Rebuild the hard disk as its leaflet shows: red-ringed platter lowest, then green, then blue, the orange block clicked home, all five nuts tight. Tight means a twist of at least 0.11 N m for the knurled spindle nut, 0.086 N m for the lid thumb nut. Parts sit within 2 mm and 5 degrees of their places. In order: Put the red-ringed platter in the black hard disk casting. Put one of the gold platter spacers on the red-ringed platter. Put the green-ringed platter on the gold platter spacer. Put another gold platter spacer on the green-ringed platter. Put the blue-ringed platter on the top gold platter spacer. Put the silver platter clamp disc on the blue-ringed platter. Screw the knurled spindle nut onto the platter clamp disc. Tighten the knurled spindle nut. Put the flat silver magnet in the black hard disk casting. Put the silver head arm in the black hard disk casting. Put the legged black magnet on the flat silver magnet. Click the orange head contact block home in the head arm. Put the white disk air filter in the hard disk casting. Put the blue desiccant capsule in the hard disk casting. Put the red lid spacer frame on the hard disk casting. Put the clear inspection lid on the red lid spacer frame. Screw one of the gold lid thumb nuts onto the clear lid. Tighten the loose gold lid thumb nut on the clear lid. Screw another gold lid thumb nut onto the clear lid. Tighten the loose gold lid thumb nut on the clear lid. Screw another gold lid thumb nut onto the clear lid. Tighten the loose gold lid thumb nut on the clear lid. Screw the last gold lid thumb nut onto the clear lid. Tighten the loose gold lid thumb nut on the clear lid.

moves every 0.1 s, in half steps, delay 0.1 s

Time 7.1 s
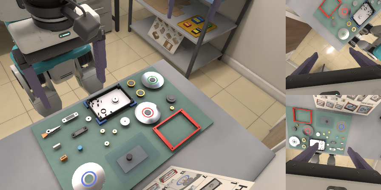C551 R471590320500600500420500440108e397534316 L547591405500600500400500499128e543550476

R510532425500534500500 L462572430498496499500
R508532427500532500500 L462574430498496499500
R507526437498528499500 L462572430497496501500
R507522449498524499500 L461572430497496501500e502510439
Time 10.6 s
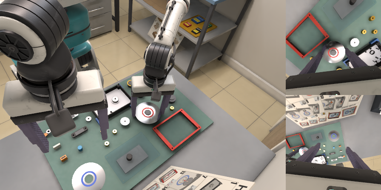C551 R475600297500600500404500472105e402542314 L519654352500600500401500486094e537572424

L497452501500498500500
L475446513500488500500e501466503
L450452523500476500500
L433472530500468500500
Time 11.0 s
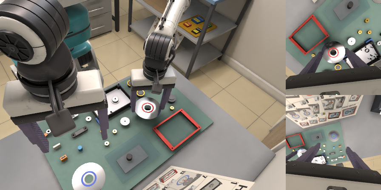C551 R475600297500600500404500472105e402542314 L517645353500600500402500482094e538567425

L426492532501464503500
L425502534501462503500
L425506534502462501500e493492489
L430510531502466501500
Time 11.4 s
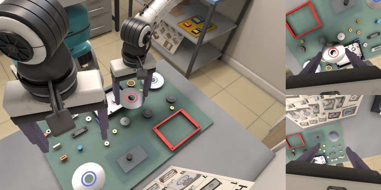C551 R475600297500600500404500472105e402542314 L501642360500600500410500457094e538564425

R500500500 L440516526499472502500
L463520517499482502500
L485520508
L495514503502498501500
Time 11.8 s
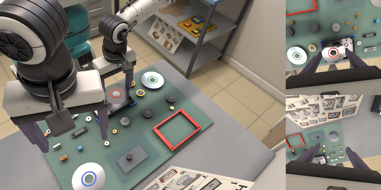C551 R475600297500600500404500472105e402542314 L489645365500600499421500439094e536565422

L498508499
hold
hold
hold
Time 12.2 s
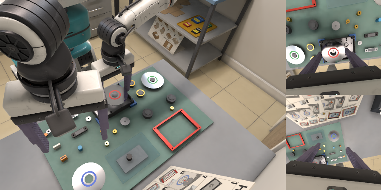C551 R475600297500600500404500472105e402542314 L488647366500600500421500438094e536566422

L502504501504500495500
L502510501508500490500
L501512498509500486500
L501514498509500486500
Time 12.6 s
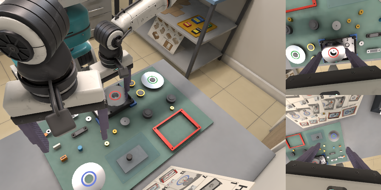C551 R474600297500600500404500472105e402542314 L488649366506600505422508439094e533566417

L502514501505500491500
L500514500
L499510502
L499508502
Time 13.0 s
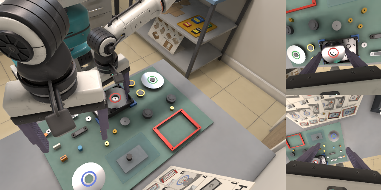C551 R475600297500600500404500472105e402542314 L488652366510599507422513439094e531566414

L500504500
L500500500500500500510
L500500500500500500505
hold
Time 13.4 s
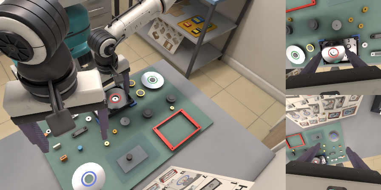C551 R475600297500600500404500472105e402542314 L488652366510599507422513439094e531567414

hold
hold
hold
L500480500
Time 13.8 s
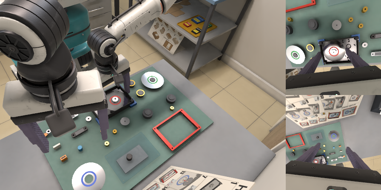C551 R475600297500600500404500472105e402542314 L488652366510599507422512439099e531567414

L504460501
L527454509496500507500e526472541
L551460517492500512460
L573480529492500512460
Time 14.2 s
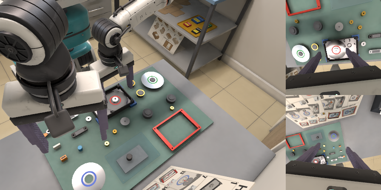C551 R474600297500600500404500472105e402542314 L492644367507600505421508439099e533563418

L582500532495498509460
L574510529498498506500
L559514524497500503500
L537514515
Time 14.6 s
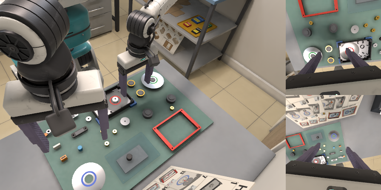C551 R475600297500600500404500472105e402542314 L508644374500600501422501438089e543564437

L517514506500500500465
L506510502
L502506501
hold
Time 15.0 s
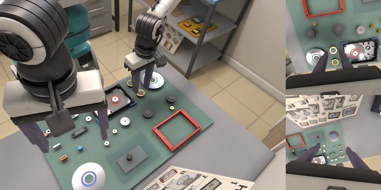C551 R474600297500600500404500472105e402542314 L512647375500600500421500438043e544566442

hold
L500500500
hold
L500502500
L500512500
L501524498
L501528498e499506496
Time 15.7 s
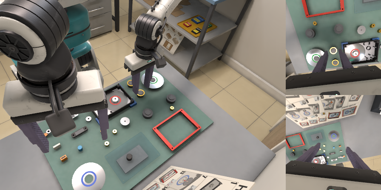C551 R475600297500600500404500472105e402542314 L512649375500600500422500438043e544567441

L500524500
L500514500
L500508500
hold
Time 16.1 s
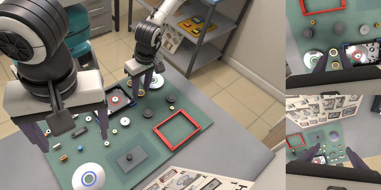C551 R475600297500600500404500472105e402542314 L512653375500600500422500438043e544568440

hold
L500500500500500500477
hold
hold
hold
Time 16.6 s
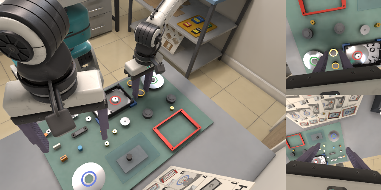C551 R475600297500600500404500472105e402542314 L512653375500600500422500438042e544568440

hold
hold
L500496500
L500480500
L496464499
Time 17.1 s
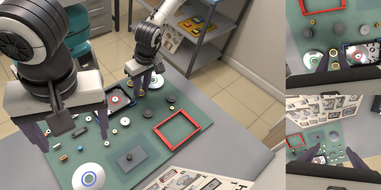C551 R475600297500600500404500472105e402542314 L512653375500600500422500438032e544568440

L472456490
L444460479
L424478470
L416500467e471496431
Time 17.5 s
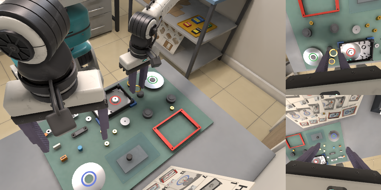C551 R475600297500600500404500472105e402542314 L506645373500600500422500438032e543565437

L425516472e472502440
L442520478e476506454
L466520488e484512471
L485516495
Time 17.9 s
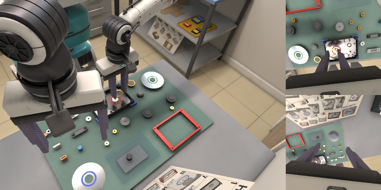C551 R474600297500600500404500472105e402542314 L490647366501600501422501438032e537565423

L496512499
L500508500
hold
hold
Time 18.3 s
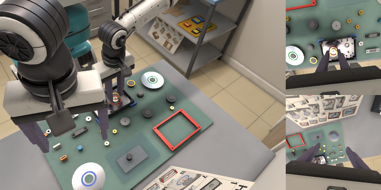C551 R475600297500600500404500472105e402542314 L488649366500600500422500438032e536567422

L500500500
hold
L500502500
L500506500
L500510500
L500512500
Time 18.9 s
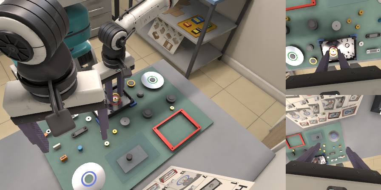C551 R475600297500600500404500472105e402542314 L488650366500600500422500438032e536567422

L500512500
L500512500
L500514500
L500512500
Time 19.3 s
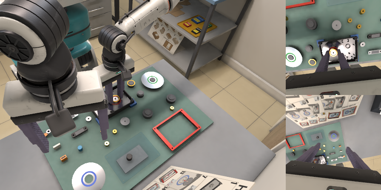C551 R475600297500600500404500472105e402542314 L488653366500600500422500438032e536569421

hold
L500502500
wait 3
L500500500500500500510
L500500500500500500505
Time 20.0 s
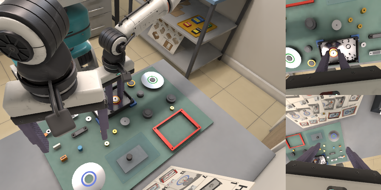C551 R475600297500600500404500472105e402542314 L488654366500600500422500438032e536570421

hold
hold
L500490500
L500470500
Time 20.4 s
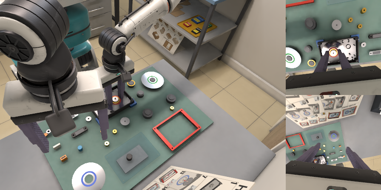C551 R475600297500600500404500472105e402542314 L488654366500600500422500438037e536570421

L512456508
L533454526
L554464539500500500540
L567484552500500500540e533486577
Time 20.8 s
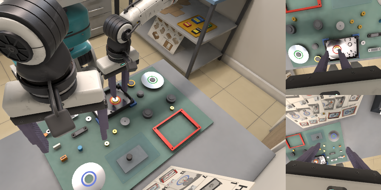C551 R474600297500600500404500472105e402542314 L493645369500600500422500438037e538565426

L572500556500500500540e531490584
Re499496502 L574504557502500501540
L574502557502500501540
L574502557500500500540
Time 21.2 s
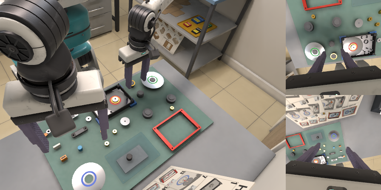C551 R475600297500600500404500472105e402541314 L511644383500600499422499438078e546563449

L567506552501500498527
L555506542
L538508530
L523510518
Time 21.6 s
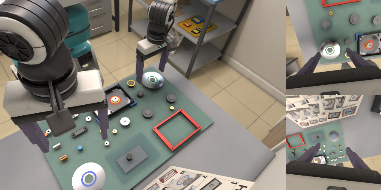C551 R475600297500600500404500472105e402541314 L522645392500600499422500438105e547565461

L512508508
L504506501
L500504500
hold
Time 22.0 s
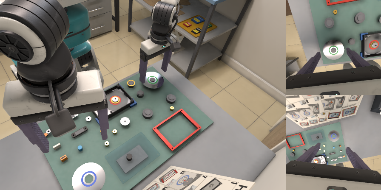C551 R474600297500600500404500472105e402541314 L524647394500600500422500438105e547566464

hold
L501512498
L501524496
L501528496
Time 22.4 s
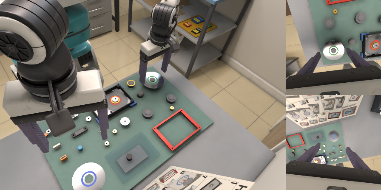C551 R475600297500600500404500472105e402541314 L524650393500600500422500438105e547567464

L500524500
L500516500
L500510500
hold
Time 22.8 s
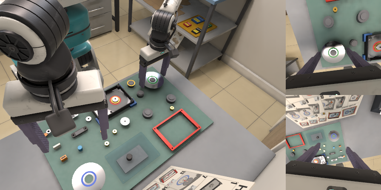C551 R475600297500600500404500472105e402541314 L525654393500600500422500438105e547569463

hold
L500500500500500500477
hold
hold
hold
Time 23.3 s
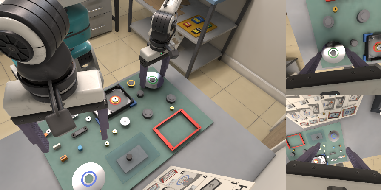C551 R475600297500600500404500472105e402541314 L525654393500600500422500438094e547569463

L500498500
L500488500
L497476497
L482462485
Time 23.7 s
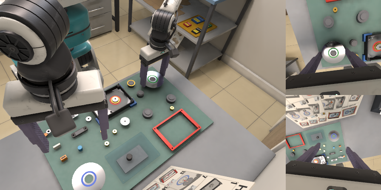C551 R475600297500600500404500472105e402541314 L525652393500600500422500438094e547569463

L461452472e498472463
L441464457
L428484446502500501500
L421494441
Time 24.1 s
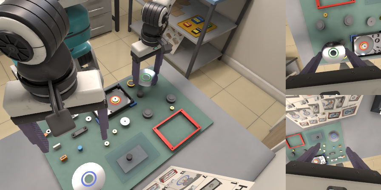C551 R474600297500600500404500472105e402542314 L515644386501600500422501438094e547564455

L421494441
L421494441
L424496443e467492417
L434504450
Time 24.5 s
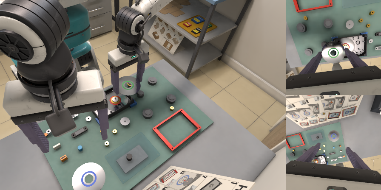C551 R475600297500600500404500472105e402541314 L495643371500600501422501438094e540563430

L450512462
L472518478
L490516492
L498512499
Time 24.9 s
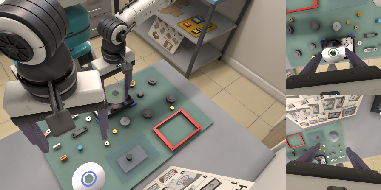C551 R474600297500600500404500472105e402541314 L488646366500600501422501438094e536564422

L500506500
hold
hold
L500506500504500495500
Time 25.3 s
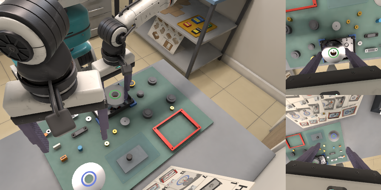C551 R475600297500600500404500472105e402541314 L488647366500600500422500438094e536565422

L501512498508500490500
L501514498509500486500
L500514500509500486500
L500514500505500491500
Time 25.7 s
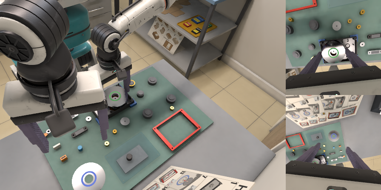C551 R474600297500600500404500472105e402541314 L488650366508600506422510438094e533565417

L500514500
L500510500
L500506500
hold
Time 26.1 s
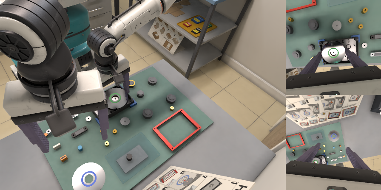C551 R475600297500600500404500472105e402541314 L488652365510599507422513438094e531566414

L500502500502500501510
L500500500502500501505
L498500499500500500500
hold
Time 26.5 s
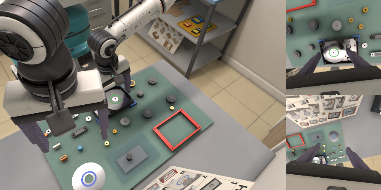C551 R475600297500600500404500472105e402541314 L488652365510599508422513438099e531567414

hold
hold
L499480502
L503460505
L515454524496500507500
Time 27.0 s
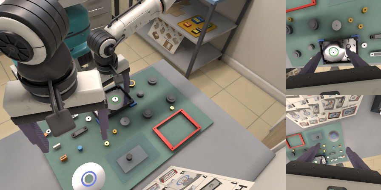C551 R475600297500600500404500472105e402541314 L488651366510599508422513438099e531566414

L531460546492500512460e551476581
L545480566492500512460
L549500574493500508460
L543512567496500505500
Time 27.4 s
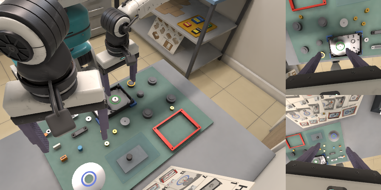C551 R475600297500600500404500472105e402541314 L494643375504600502422504438099e539562429

L535514554499500504460
L523514533501500503471
L511514517
L504510506
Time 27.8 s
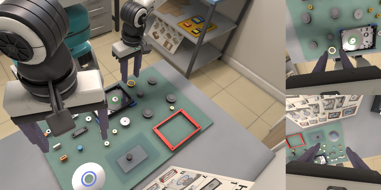C551 R475600297500600500404500472105e402541314 L502645387500600500422500438043e545564446

L502506501500500500500
hold
hold
hold
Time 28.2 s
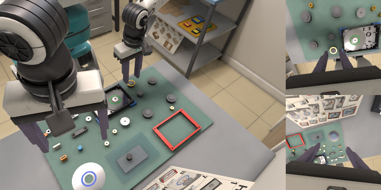C551 R475600297500600500404500472105e402541314 L502647387500600500422500438043e546565447

L500512500
L500524500
L500528500
L502524501
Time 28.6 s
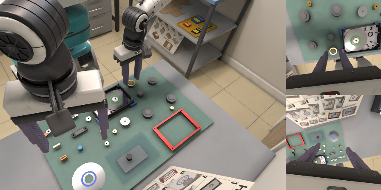C551 R475600297500600500404500472105e402541314 L502651387500600500422500438043e546567446

L500516500
L501508498
hold
hold
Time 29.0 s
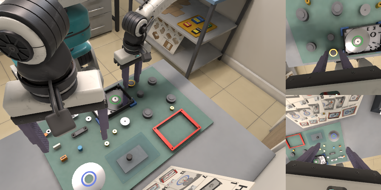C551 R475600297500600500404500472105e402541314 L502653387500600500422500438043e545569446

L500500500500500500477
hold
hold
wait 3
L500496500
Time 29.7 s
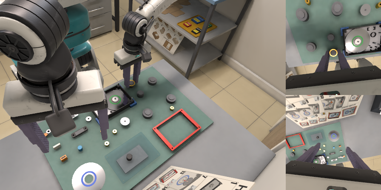C551 R475600297500600500404500472105e402541314 L502653387500600500422500438032e545569446

L500480500e499484502
L499464497500502500500e498474499
L487456483500512500500
L476458466500524500500
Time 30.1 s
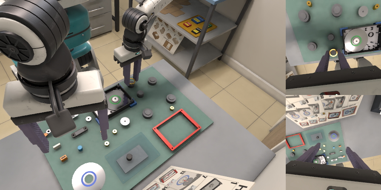C551 R474600297500600500404500472105e402542314 L502649387500600500421500438032e545566446

L469476454500532500500
L465496448500536500500
L465506448500538500500
L465506448500536500500
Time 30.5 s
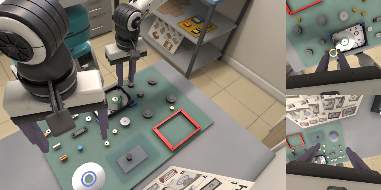C551 R475600297500600500404500472105e402542314 L496644378500600500409500457032e542563435

L467510453498532499500
L471516461498528499500
L481520475497518501500
L494520487499508502500
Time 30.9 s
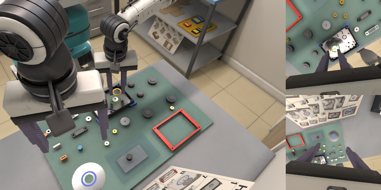C551 R474600297500600500404500472105e402542314 L489646367500600500402500482032e537566423

L499514496e499500497
L500508500
L500502500
hold
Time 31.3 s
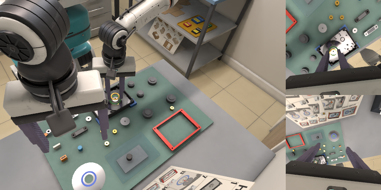C551 R475600297500600500404500472105e402542314 L488649366499600500401499485032e536567422

hold
L500506500
L500510500
L500512500
L500512500
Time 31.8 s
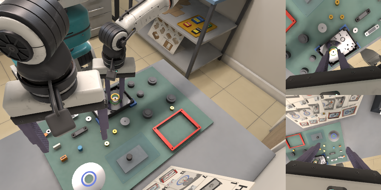C551 R475600297500600500404500472105e402542314 L488651366500600500401500485032e536567422

L500510500
L501508498
L501506498
L500504500
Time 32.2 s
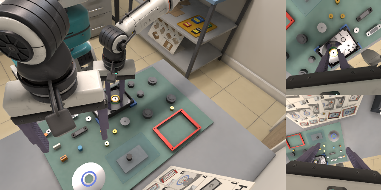C551 R475600297500600500404500472105e402542314 L488653366499600500401500485032e536569421

hold
hold
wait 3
L497500501
hold
